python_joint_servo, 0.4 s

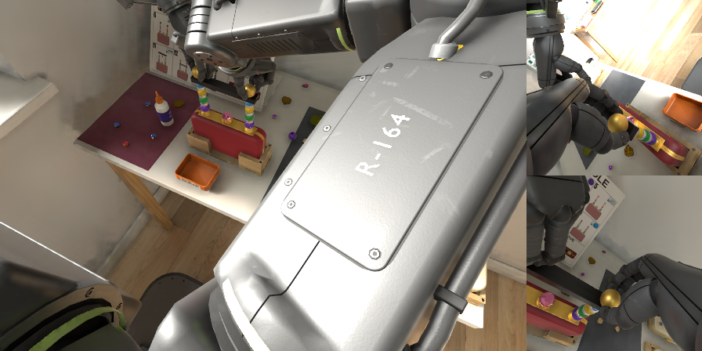R joints 112 18 -121 107 64 -67 107, 529 -34 255, 0 0 -100, 99 -15 0, 18, tips 13 25 104, 20 56 105, 5 55 104, -8 34 54, -18 33 49. L joints 91 32 -98 76 128 -71 -76, 531 88 254, 0 0 -100, 36 93 0, 18, tips 12 -24 104, 20 -55 105, 5 -55 104, -8 -34 54, -18 -33 49. Torso joints 788. Base. Camera 149 -220 644, 47 17 -87, 41 -91 4
right.servo_j([1.946, 0.322, -2.112, 1.875, 1.110, -1.173, 1.860])
right.gripper.move(0.018)
right.move_thumb(0.013, 0.025, 0.104)
right.move_index(0.020, 0.056, 0.105)
right.move_middle(0.005, 0.055, 0.104)
right.move_ring(-0.008, 0.034, 0.054)
right.move_little(-0.018, 0.033, 0.049)
left.servo_j([1.584, 0.566, -1.706, 1.330, 2.239, -1.239, -1.322])
left.gripper.move(0.018)
left.move_thumb(0.012, -0.024, 0.104)
left.move_index(0.020, -0.055, 0.105)
left.move_middle(0.005, -0.055, 0.104)
left.move_ring(-0.008, -0.034, 0.054)
left.move_little(-0.018, -0.033, 0.049)
torso.move(0.788)
base.move(0.000, 0.000, 0.000)

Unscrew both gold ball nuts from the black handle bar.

right.servo_j([1.993, 0.493, -2.218, 1.852, 1.310, -0.545, 0.847])
right.gripper.move(0.002)
right.move_thumb(0.015, 0.041, 0.099)
right.move_index(0.019, 0.047, 0.103)
right.move_middle(0.005, 0.049, 0.102)
right.move_ring(-0.008, 0.034, 0.051)
right.move_little(-0.017, 0.033, 0.046)
left.servo_j([1.857, 0.703, -2.066, 1.765, 1.827, -0.596, -0.150])
left.gripper.move(0.003)
left.move_thumb(0.015, -0.041, 0.099)
left.move_index(0.019, -0.048, 0.103)
left.move_middle(0.005, -0.048, 0.102)
left.move_ring(-0.008, -0.034, 0.051)
left.move_little(-0.017, -0.033, 0.046)
